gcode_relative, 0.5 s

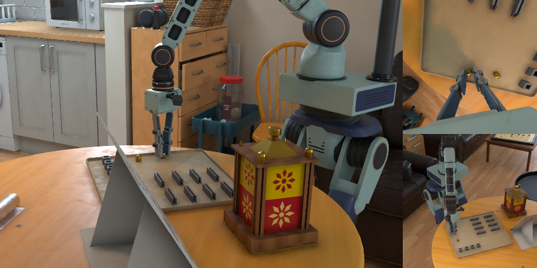R 430 -255 34, 1 0 -100, 99 15 1, 20. Base. Camera 1332 952 535, -63 -72 -29, -76 65 2

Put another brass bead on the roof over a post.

G91 G1 X-0.7 Y1.2 Z6.9 A0.0 B0.0 C0.0 S0.2
